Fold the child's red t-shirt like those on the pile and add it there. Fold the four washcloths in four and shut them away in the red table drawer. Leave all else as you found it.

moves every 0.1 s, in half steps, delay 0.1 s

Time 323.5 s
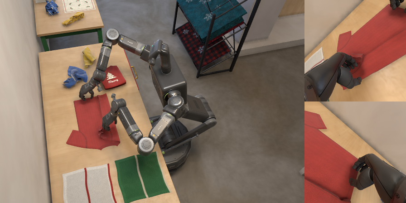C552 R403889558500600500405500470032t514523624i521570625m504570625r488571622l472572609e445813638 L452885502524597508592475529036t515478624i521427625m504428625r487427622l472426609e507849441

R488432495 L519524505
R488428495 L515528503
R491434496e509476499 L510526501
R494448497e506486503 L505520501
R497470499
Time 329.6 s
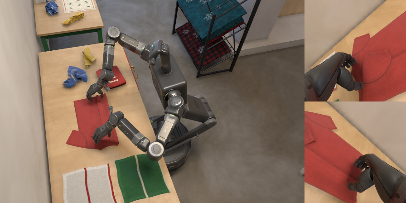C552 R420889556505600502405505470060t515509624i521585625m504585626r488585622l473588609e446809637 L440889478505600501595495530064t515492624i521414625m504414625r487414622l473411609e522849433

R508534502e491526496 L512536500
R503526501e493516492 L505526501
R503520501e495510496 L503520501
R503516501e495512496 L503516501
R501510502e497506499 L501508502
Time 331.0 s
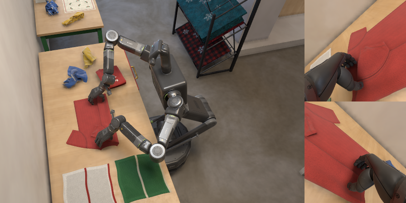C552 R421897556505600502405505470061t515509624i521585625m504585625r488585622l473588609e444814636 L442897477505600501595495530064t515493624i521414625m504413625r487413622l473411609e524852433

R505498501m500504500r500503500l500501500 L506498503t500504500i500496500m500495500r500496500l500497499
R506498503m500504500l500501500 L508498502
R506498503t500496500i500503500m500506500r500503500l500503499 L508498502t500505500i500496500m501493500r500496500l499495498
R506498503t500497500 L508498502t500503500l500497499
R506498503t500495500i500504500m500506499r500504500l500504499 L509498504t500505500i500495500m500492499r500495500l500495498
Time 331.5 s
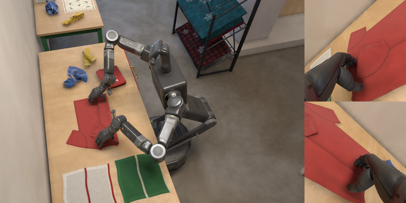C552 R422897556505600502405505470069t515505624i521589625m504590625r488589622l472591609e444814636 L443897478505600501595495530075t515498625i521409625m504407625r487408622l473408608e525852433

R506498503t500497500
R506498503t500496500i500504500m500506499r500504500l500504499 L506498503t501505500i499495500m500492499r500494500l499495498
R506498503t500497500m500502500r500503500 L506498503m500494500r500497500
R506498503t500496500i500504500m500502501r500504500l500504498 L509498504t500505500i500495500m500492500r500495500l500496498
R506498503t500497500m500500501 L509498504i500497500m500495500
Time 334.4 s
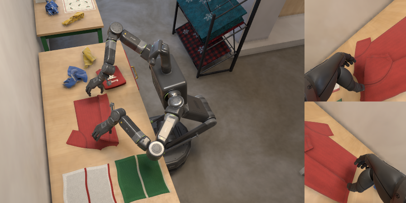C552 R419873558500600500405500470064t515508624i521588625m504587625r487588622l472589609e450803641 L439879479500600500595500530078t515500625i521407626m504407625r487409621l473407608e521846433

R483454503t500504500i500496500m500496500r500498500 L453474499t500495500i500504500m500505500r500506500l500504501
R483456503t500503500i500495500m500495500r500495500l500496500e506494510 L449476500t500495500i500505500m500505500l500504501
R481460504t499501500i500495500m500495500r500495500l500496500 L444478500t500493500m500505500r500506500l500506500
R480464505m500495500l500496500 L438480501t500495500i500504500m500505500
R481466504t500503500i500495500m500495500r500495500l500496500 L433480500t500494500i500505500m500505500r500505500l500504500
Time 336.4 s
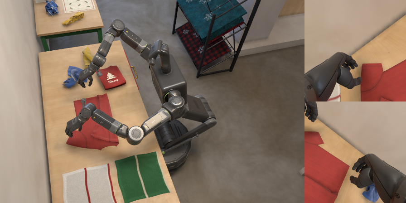C552 R406856560501600499404500471022t515529624i521566625m504566625r488567622l473569609e453798643 L398871478500600500595500530035t515478624i521428626m504428626r487427621l472425609e492840454

R509494520487514489500t500499500e515490521
R511494526482518485500e522486529
R514492531477522481500e525488534
R516490535472526477500e530488540
R518486536466532474500e534492547
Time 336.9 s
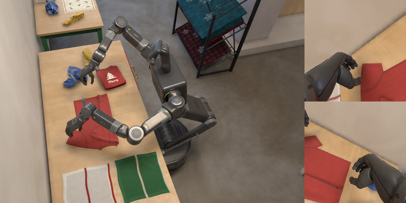C552 R409855566513597481402511487024t515527625i521566625m504567625r488567622l473569609e459796651 L398871478500600500595500530036t515478624i521428626m504428626r487427621l472425609e492840454

R519482537460538470500e539494551
R522476538453542467500e545498557
R523470535447546461500e550498559
R522464534441552458500e551508560
R519458533433556453500e555514563
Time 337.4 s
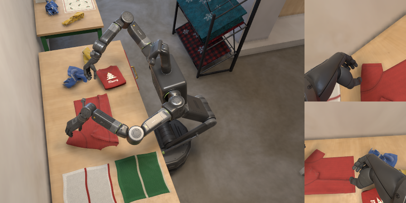C552 R414848573524574437409540512024t515527625i521566625m504567625r488567622l473569609e471795666 L398871478500600500595500530036t515478624i521428626m504428626r487427621l472425609e492840454

R514452531427556450500e556524564
R509444532419558445500e558532563
R503440533415560441500e554546561
R496438537409560435500e552554558
R489440541406558430500e547564553
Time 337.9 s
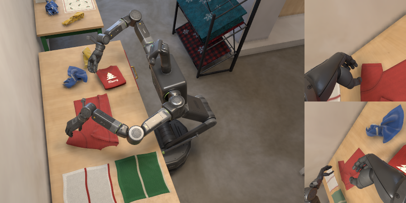C552 R415832580500506400447584505024t515527625i521566625m504567625r488567622l473569609e485804681 L398871478500600500595500530036t515478624i521428626m504428626r487427621l472425609e492840454

R484446544400554424500e541572546
R479458547397548419500e533584541
R474474547395544411500e524592533
R470492543393538405500e509600520
R465512535394534398500e496602509
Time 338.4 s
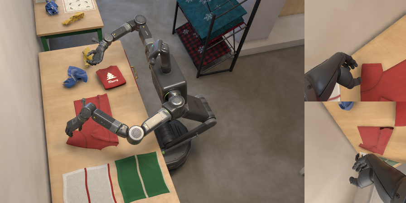C552 R407822591448452430496584445024t515527625i521566625m504567625r488567622l473569609e492820689 L398871478500600500595500530036t515478624i521428626m504428626r487427621l472425609e492840454

R455532526395530395500e486606499
R446548518399528395500
R435566508404528394500
R428568496413528398500e445588461
R425582486419530397500e436578449
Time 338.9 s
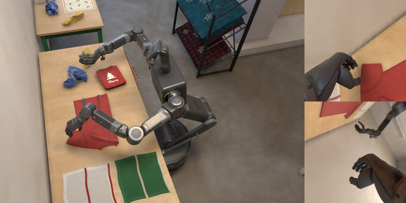C552 R391834599402486484516501401024t515527625i521566625m504567625r488567622l473569609e488845689 L397871478500600500595500530036t515478624i521428626m504428626r487427621l472425609e492841454

R428584475426532402500e427564438
R436584461433534405500e420554431
R447576450443534410500e419540425
R464564438452532417500e421524421
R480554430460530424500e425510419
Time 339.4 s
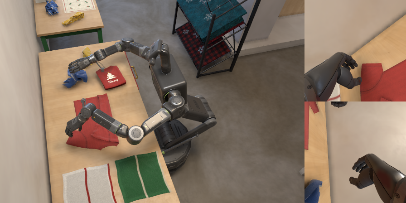C552 R376857590419559497468451419024t515527625i521566625m504567625r488567622l473569609e470860674 L397871478500600500595500530036t515478624i521428626m504428626r487427621l472425609e492840454

R495542424468530429500e429498419
R506532420475528433500e433488417
R515520422482528441500e439478420
R522512427489528449500e447472425
R526502434493526456500e453468428
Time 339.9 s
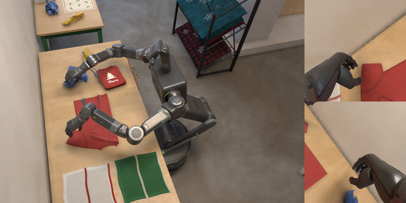C552 R378868570467594493422469445024t515527625i521566625m504567625r488567622l473569609e450857651 L398871478500600500595500530036t515478624i521428626m504428626r487427621l472425609e492840454

R528496442497524463500e461466433
R531492450500524468500e468466438
R530490460503522473500e472466444
R526486466503520477500e478468450
R523488472505516481500e482472457
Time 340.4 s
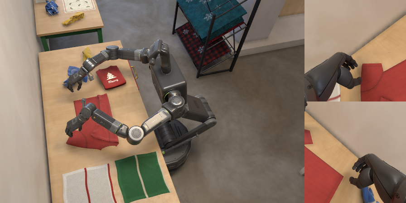C552 R386868558492600497408492462024t515527625i521566625m504567625r488567622l473569609e443849637 L398871478500600500595500530036t515478624i521428626m504428626r487427621l472425609e492840454

R520486479504514486500e486476464
R517490485504510491500e492482475
R511492491503508494500
R507494496
hold
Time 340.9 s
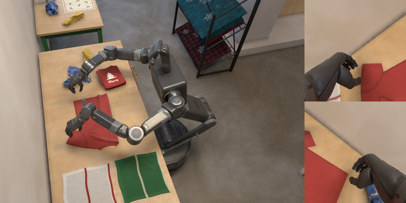C552 R389866554500600500405500470024t515527625i521566625m504567625r488567622l473569609e441845631 L398871478500600500595500530036t515478624i521428626m504428626r487427621l472425609e492840454

hold
hold
R498514501 L496510500r500501500
R496534500 L487526498t500499500i500501500m500501500l500501500
R488560500 L477548497
R485572497 L473558497i500502500m500502500r500502500l500502500
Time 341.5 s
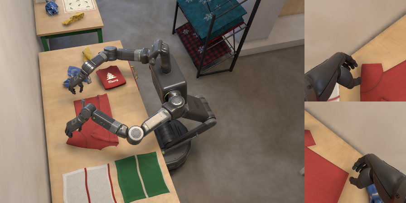C552 R389869554500600500405500470024t515527625i521566625m504567625r488567622l473569609e441847631 L396873478500600500595500530036t515478624i521428626m504428626r487427621l472425609e491841455

R485576497 L471562498t500496499i500503499m500502499
R489570497499500503500 L474556499t500498500i500501500m500501500
R493560500 L481550499t500497500i500503500m500501500l500501500
R496552500 L486542499t500500501i501500500r500501500l500501500
R496542500e503514501 L493536500t500498500i500502500m500501500
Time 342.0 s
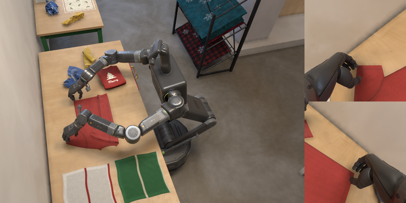C552 R385886554500600500405500470024t515527625i521566625m504567625r488567622l473569609e443855631 L389887477500600500595500530030t516475624i521431625m504430625r487429621l472427609e488847460

R497534499 L496530500t499501500i500499500
R500526500 L502526499e498508504
R503522501 L502520499
R503518501 L502516499
R502514499 L503514501
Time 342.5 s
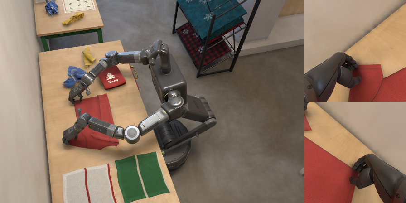C552 R384895554499600500405500470024t515527625i521566625m504567625r488567622l473569609e444858632 L388895477500600500595500530030t515476624i521431625m504431625r487430621l472428609e488850461

R502508499 L503508501
R502502499 L503504501
hold
Lt501500500m499500500
hold
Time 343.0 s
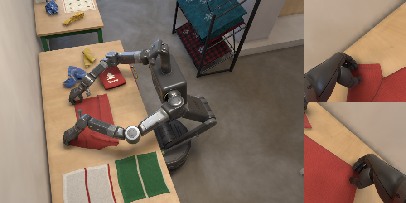C552 R384897554500600500405499470024t515527624i521566625m504567625r488567622l473569609e444859632 L388897477500600500595501530030t515476624i521431625m504431625r487430621l472428609e488851461

Lm499499500
hold
Lm500499500
R503500501t500504499i500499500r500496500l500496500 Lt501497500i500502500m500501500r500504500l500504500
Rt501511497i500495499m500498499r500495500l500495500 L504502500t501487497i500507498m501504499r500506500l500506500
R504500502t502522493i500490497m500495498 L507502500t502475492i500513496m501507498
R504500502t504530487i499484494m500492497 L507502500t504465486i499519494m501510497r500504500l500504500
R505498501t504528486i499485494m500492497r500498500l500499500 L507500500t503473487i499515495m500509497l500503500
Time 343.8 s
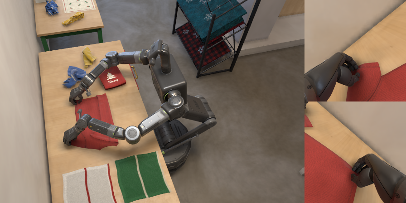C552 R385898554500600500405500470001t516545619i521559623m504562623r488562622l473564609e444860632 L389898477500600500595500530000t517454618i521442622m505438623r487436621l472434609e488852461

Rt503520489m500493498l500498500 L508498502t502484492i500511496m500507498r500504500l500504500
R505496501t503520489i500486495r500498500 Lt502487494i500513496m500506499r500504500l500504500
R505496501t503521489i500485495m500494499r500498500l500498500 L505498501t502490495i500512496r500504500l500504500
R505498501i499484494m501494498r500497500l500498500 L505498501t502487494i499513496m500506499r500504500l500504500
Rt503522488i499483494m501493498l500497500 L506498503t502491496i499512496r500504500l500504500
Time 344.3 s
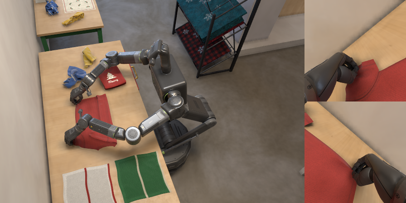C552 R385898554499600500405499470000t517546619i521560624m504559623r488560622l472562609e444860632 L389898478500600500595500530000t516448617i521443623m504443623r487441621l472439609e489852460

R505498501t503523488i499482494m501493498r500497500 L506500503t503489495i499514495m500505499
R505498501l500498500 L505500501t503490495i499513495r500503500l501503500
Rt503524487i499481493m500492497r500498500l500498500 L507500500t503485492i499516494m500507498
R505500501t503525486i499480492m500491497r500498500l500498500 Lr500502500
Rl500498500 L507500500t504482490i499517493m501507497l500501500
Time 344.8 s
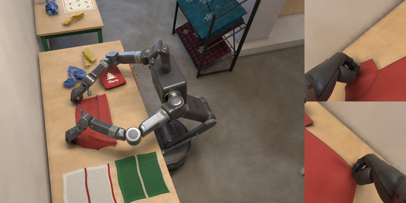C552 R386898554499600500405499470000t518547620i523560625m504558624r488556622l472558609e444860633 L390898478500600500595500530000t515449618i522445624m504445624r487446621l473444609e489852459

Ri497479492r500498500 Lt504481489i498517492m501508496r500502500l500502500
R504500500t502524486m500493497l500498500 L505500501t504480489i497517492
Rr500498500 Lr500502500l500502500
R503500501t502525486i495479491m500493497 Lm501509497
Ri495478491 Li499518492
